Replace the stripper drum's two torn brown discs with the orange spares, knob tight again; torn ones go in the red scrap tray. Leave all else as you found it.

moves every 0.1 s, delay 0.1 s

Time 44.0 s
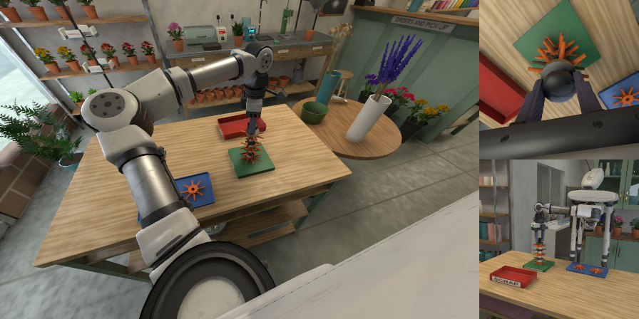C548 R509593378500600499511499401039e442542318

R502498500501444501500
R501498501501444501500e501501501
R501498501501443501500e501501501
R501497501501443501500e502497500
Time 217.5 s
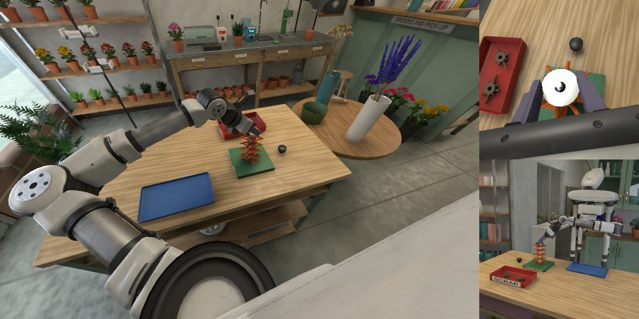C548 R510595379554570546565500424057e413567292

hold
R500500500
R500493500
R500481500
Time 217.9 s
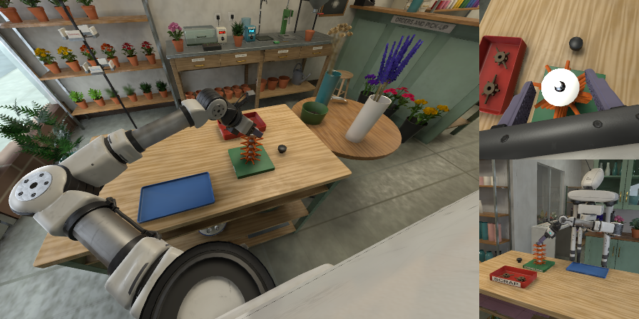C548 R510594379554570546565500424070e413567292

R501473500499499501488
R502473501499498502500
R506482503498495503500
R511495505495491505500
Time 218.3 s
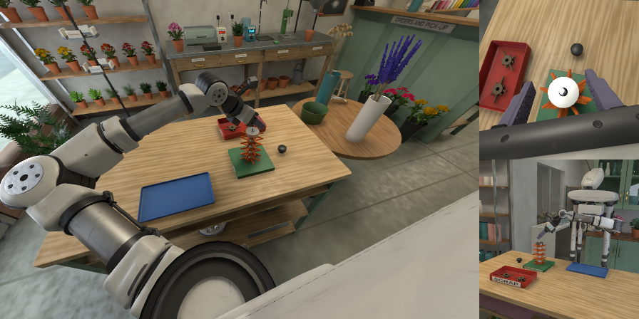C548 R511584379551573546567500426065e415559294

R516504507493488507500
R519507508492486508500
R519508508492485507500e531474527
R519508508491484507500e531491532
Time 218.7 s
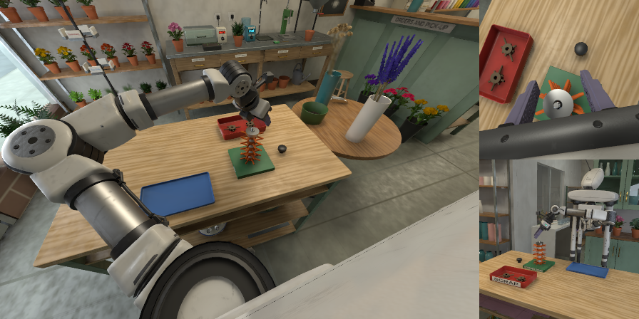C548 R519586383534582546580500440058e426546304

R519508508490484507500e532504536
R520508508490485506500e535501534
R519508507490485506500e536498530
R519507506490485505500e537503529
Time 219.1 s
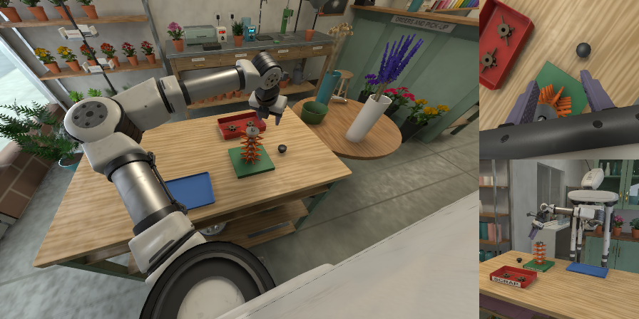C548 R527590386517591538592500460058e440545318

R520508507489484504500e538504527
R520508508489484504500e539500523
R520507507489485503500
R520507506489485502500
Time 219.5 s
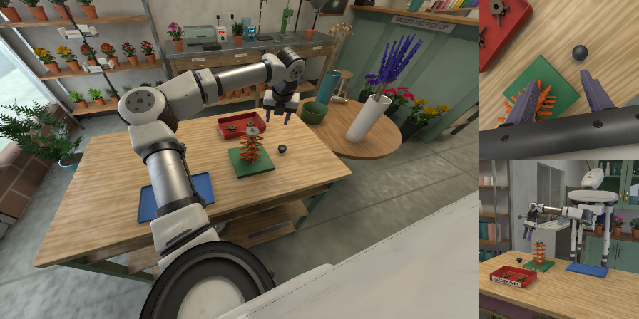C548 R535593389505597525598500482058e456546328

R519511506489485502500
R520516507489485501500
R519525506489486500500
R517535505490488500500
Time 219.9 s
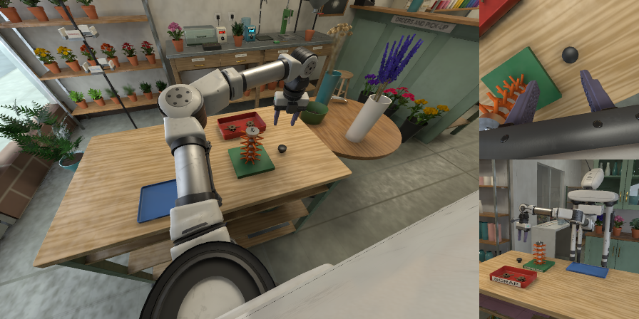C548 R544600392500600509600500504058e471550335

R512544504493491500500
R509547503495493500500
R505544502
R503537501499498499500
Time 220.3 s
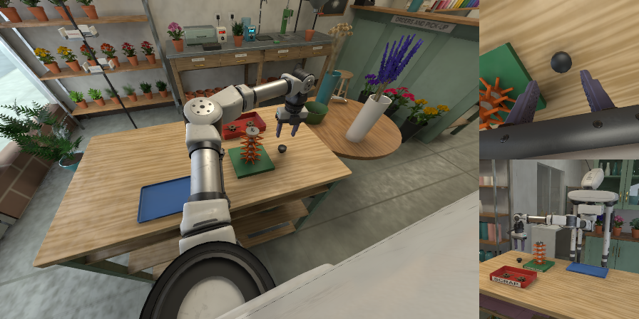C548 R548620393499600500599501514058e477560339

R500524500
R500511500
R500502500
hold
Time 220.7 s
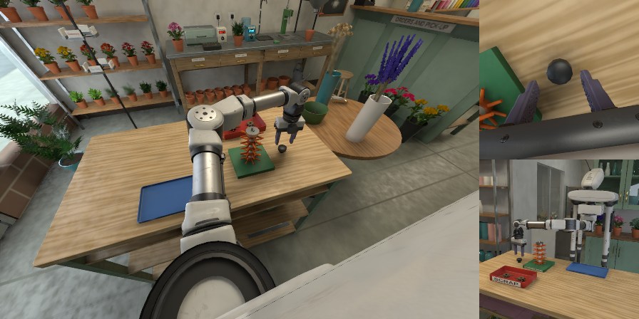C548 R548625393500600500599500515058e476563339

hold
R500507500
R500514500
R500521500
R500524500
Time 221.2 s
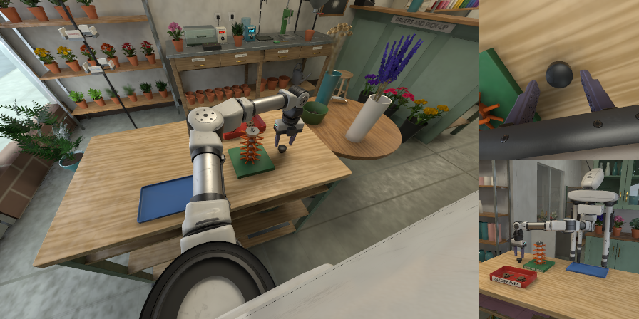C548 R548631393500600500599500515058e476565340

R500521499
R500514499
R500507500
hold
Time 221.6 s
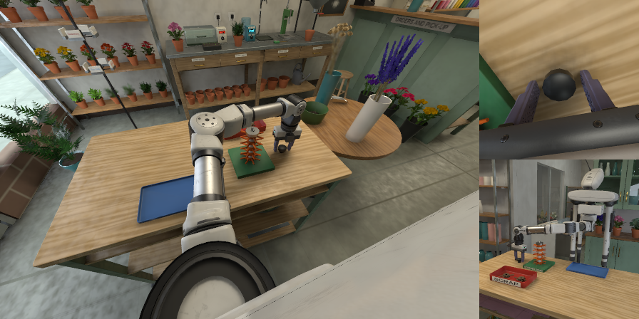C548 R548637393500600500599500515058e476568340

hold
R500499500500500500460
R500499500500500500460
R500500500500500500460
hold
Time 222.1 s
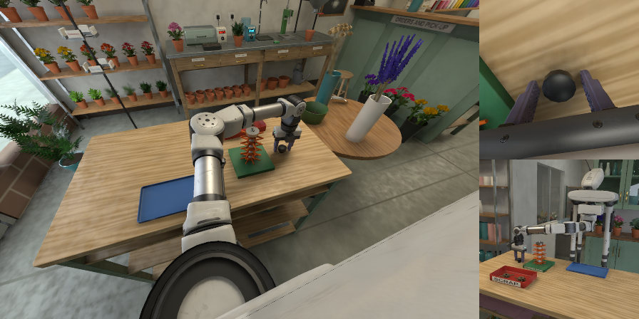C548 R548637393500600500599500515048e476568340

R500500500500500500460
R500500500500500500490
R500500500500500500490
R500500500500500500490
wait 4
R500488500
R499473500
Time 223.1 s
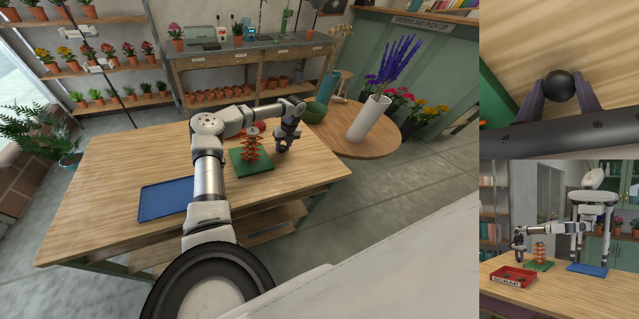C548 R548636393500600500599500515039e476568340

R498458500500499500500
R497451499500496500500
R493448497500492500500
R488451495500489500500
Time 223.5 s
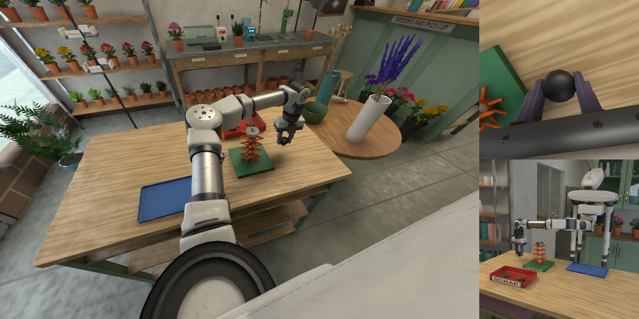C548 R547618393500600500598500519039e475558338

R484460494500485501500
R483470493499483501500
R482479493499481500500
R481485493500481500500
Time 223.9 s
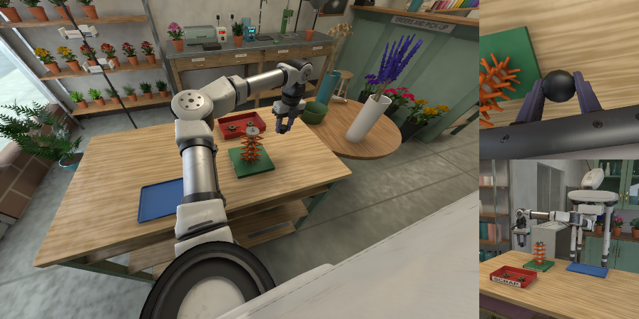C548 R540603390500600500592500540039e469550334

R480487493500481500500
R481488493500481500500
R481488493500481500500
R481488493500482500500
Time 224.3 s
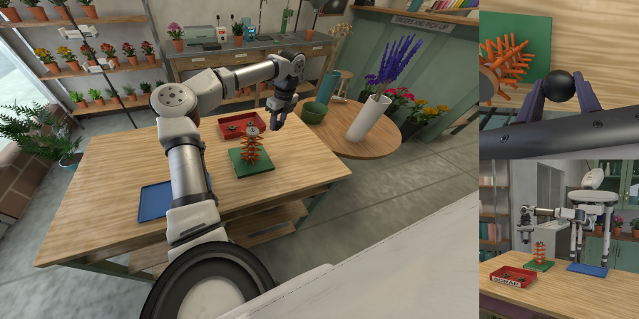C548 R532597387500600500577500564039e461545330

R481487493500482500500
R481487492500481500500e485492490
R481488493500481500500e485493490
R481488493499481500500e485498492
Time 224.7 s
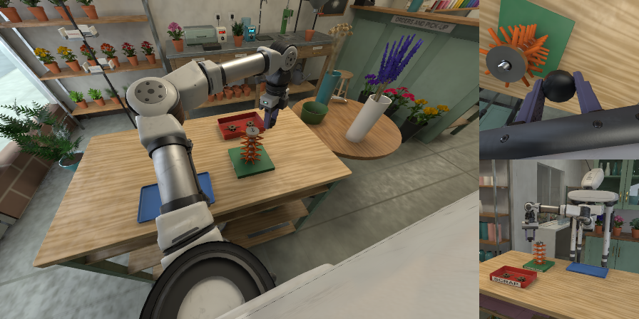C548 R523591383500600500554499584039e455541325

R481487493499481501500e485502493
R481488493500481501500e485501492
R481488493500482500500e486494489
R482488493500482500500
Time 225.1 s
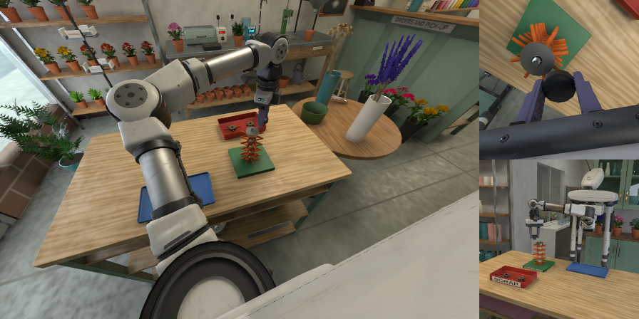C548 R516587381500600500532500595039e448541322

R484491493500484500500
R487495495500487500500
R491504497500491500500
R495512498500495500500
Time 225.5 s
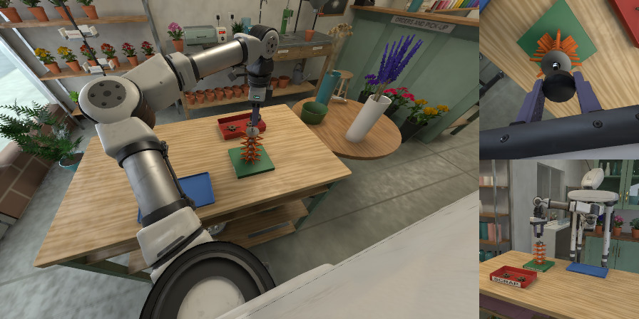C548 R510584378500600500511500599039e444538317

R498511499
hold
hold
hold
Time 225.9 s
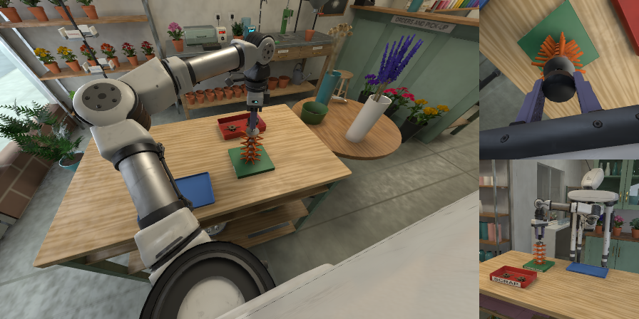C548 R509587378500600500508500600039e443539317

R501505501
R501509501
R501511500
R500510500
R500508500
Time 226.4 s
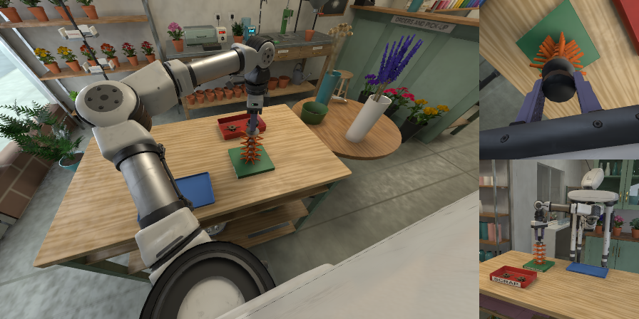C548 R510591378500600500508500600039e443541318

hold
hold
R501503500500522500500
R501503500500544500500
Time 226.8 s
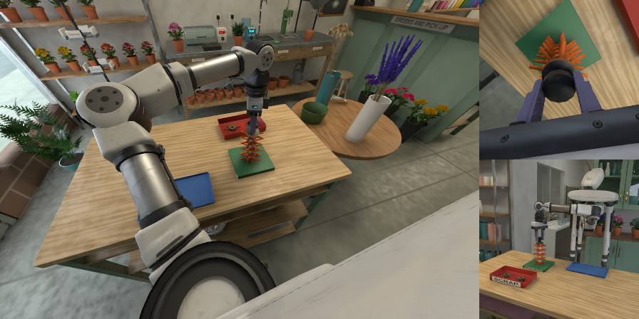C548 R509591378500600500511500599039e443541318

R501503501500555500500
R501502501500556500500
R501502501499556500500e498518506
R501502501499556500500
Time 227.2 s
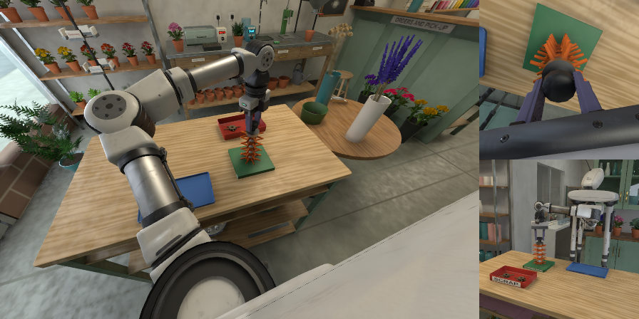C548 R509591378500600500577500564039e442547320

R501502501499556500500
R501502501499555500500
R501502501499555500500
R501502501499556500500e501501501
